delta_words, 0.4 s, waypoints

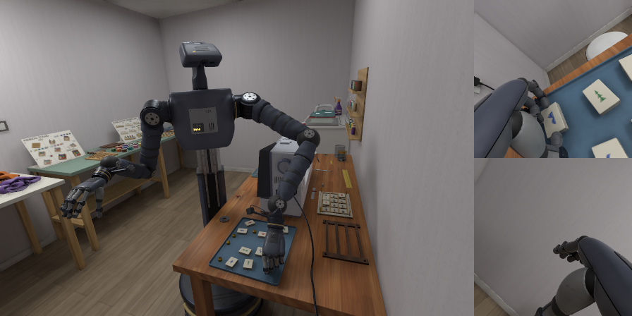R -529 377 674, -5 85 -53, -7 -53 -85, 96, tips 15 -12 123, 21 106 124, 4 106 125, -13 107 122, -28 104 102. L 73 627 662, -1 100 0, 30 0 95, 24, tips 16 -20 106, 16 -74 107, 6 -43 69, -9 -40 61, -21 -40 55. Base. Camera 644, -2 30 95, 100 7 0

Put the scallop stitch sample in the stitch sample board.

R right 0t500500500i500500500m500500500r500500500l500500500 L right 18 up 74 away 2 ccw 13 close 15t500493499i501508498m500500496r499499496l500499497 B500500500
